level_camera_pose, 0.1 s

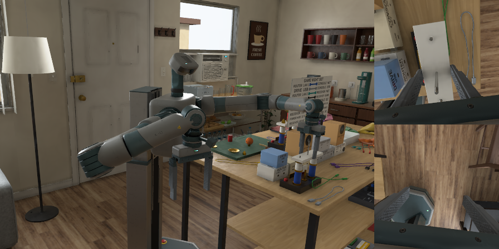R 26 479 981, 0 100 0, -82 0 -57, 128. L 648 531 1550, 0 100 0, 65 0 -76, 64. Base. Camera 712, 1 24 97, 100 -3 0
R507620495500600500418500443128 L662633637500600500565500424064 B500500500

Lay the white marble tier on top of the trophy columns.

R506620495500600499418500443128 L662633638500600500565500424055
